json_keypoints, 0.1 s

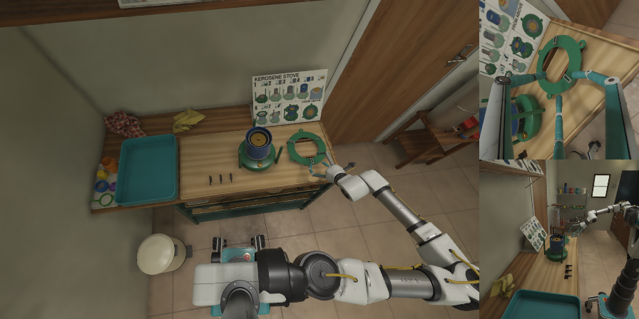R 516 -423 109, 74 8 -67, -66 -7 -74, 62, tips 0 -37 199, 32 19 199, -32 19 200. Base. Camera 76 -13 1043, 44 -1 -90, -3 -100 -1
{"arm": {"points": [427.2, -432.4, 189.3, 543.1, -419.8, 139.4, 488.9, -425.5, 78.7], "thumb": [0.0, -37.0, 199.4], "index": [32.1, 18.7, 199.3], "middle": [-32.3, 18.7, 199.5]}, "base": [0.0, 0.0, 0.000]}

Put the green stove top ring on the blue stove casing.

{"arm": {"points": [434.0, -431.7, 190.1, 547.6, -419.5, 135.1, 490.5, -425.6, 76.8], "thumb": [0.0, -37.1, 199.5], "index": [32.3, 18.3, 199.4], "middle": [-32.5, 18.9, 199.6]}, "base": [0.0, -0.1, 0.000]}
